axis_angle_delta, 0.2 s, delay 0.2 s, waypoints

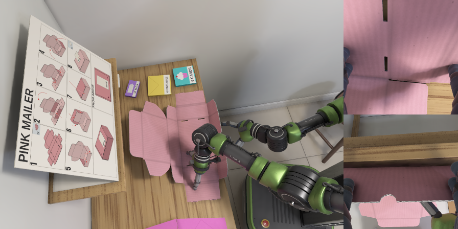R 476 -144 863, 75 15 -65, -24 97 -5, 126, tips 0 -75 146, 12 74 146, -12 74 147. L 597 -7 840, 21 2 -98, -19 98 -3, 126, tips 0 76 145, 12 -75 146, -12 -74 147. Base. Camera 603 267 1966, 9 -42 -90, -99 -10 -5

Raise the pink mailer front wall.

right position: 4.8 1.0 1.7; rotation: -0.37 -0.90 0.23 0.4; gripper: 12.5; thumb: 0.0 -0.1 0.0; index: 0.0 0.0 0.0; middle: 0.0 0.0 0.0
left position: -0.2 0.0 -1.0; rotation: -0.09 0.65 -0.75 0.7; gripper: 11.8; thumb: 0.0 -0.6 0.2; index: 0.0 0.5 0.2; middle: 0.0 0.0 0.0
base: 0.0 0.0 0.0
